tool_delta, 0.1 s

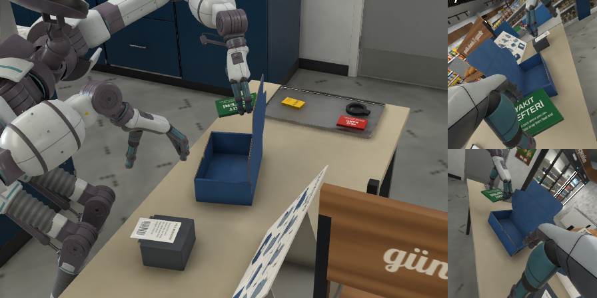R -224 901 1271, 0 100 0, 95 0 31, 119, tips 21 -14 152, 30 130 153, 6 130 155. L 13 942 1628, 11 99 0, -15 2 99, 91, tips 21 -1 153, 30 -112 155, 6 -113 154. Base. Camera 1084, -3 57 82, 100 4 0

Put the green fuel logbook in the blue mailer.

R499500500500500500500t500500501i500500501m500500500 L518446501501501509485t499491501i500505500m500504500 B500500500
